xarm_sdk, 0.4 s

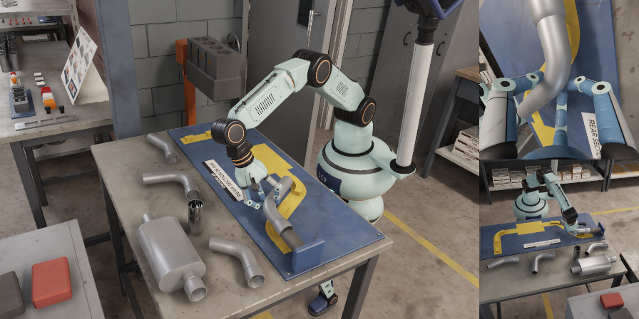R 486 206 56, -39 25 -88, 54 -71 -44, 28, tips 0 -34 146, 12 11 142, -10 12 142. Base. Camera 1010 924 748, -43 -73 -53, -87 49 4
arm.set_servo_cartesian([485.7, 206.4, 55.5, -153.4, 8.2, 41.3])
arm.set_gripper_position(167)
arm.move_thumb(0.0, -34.2, 146.2)
arm.move_index(11.9, 11.2, 142.0)
arm.move_middle(-10.1, 11.6, 141.7)
base.move(0.0, 0.0, 0.0)

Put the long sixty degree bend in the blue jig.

arm.set_servo_cartesian([486.2, 212.2, 50.9, -153.6, 8.6, 40.7])
arm.set_gripper_position(80)
arm.move_thumb(0.0, 1.8, 128.2)
arm.move_index(14.6, -11.8, 135.8)
arm.move_middle(-14.1, -12.4, 135.7)
